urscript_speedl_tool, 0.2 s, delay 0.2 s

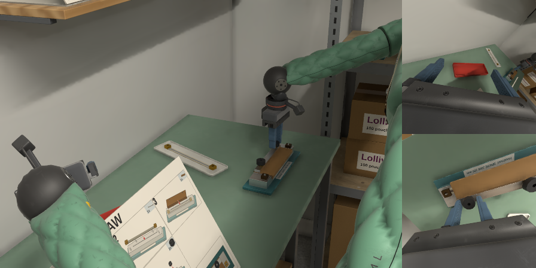R 218 693 1418, 0 100 0, -53 0 -85, 35. L -280 455 800, -20 38 90, 93 -22 30, 110. Base. Camera 1584, -1 42 91, 100 3 0

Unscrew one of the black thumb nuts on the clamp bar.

speedl(in_tool([0.000, 0.000, 0.000, 0.01, -0.01, 2.14]), a=5) # right
rq_move(174) # right
speedl(in_tool([0.000, 0.000, 0.000, 0.00, 0.00, 0.00]), a=5) # left
rq_move(0) # left
set_base([0.000, 0.000, 0.00])
